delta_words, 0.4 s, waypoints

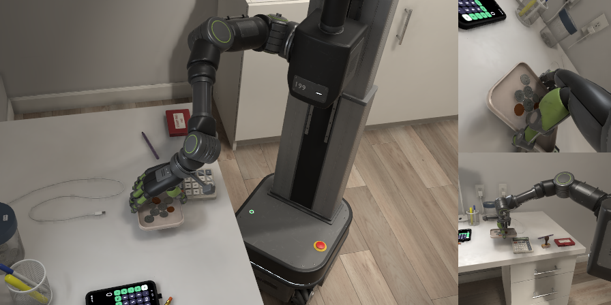R -106 1053 896, -1 99 12, -97 2 -23, 83, tips 16 -11 108, 25 110 104, 6 110 110, -12 110 106, -30 101 89. Camera 1107, 5 69 72, 100 -7 0

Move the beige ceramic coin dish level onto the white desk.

R right 60 down 19 near 65 tipnear 1t499512502i500494503m500498501r500494503
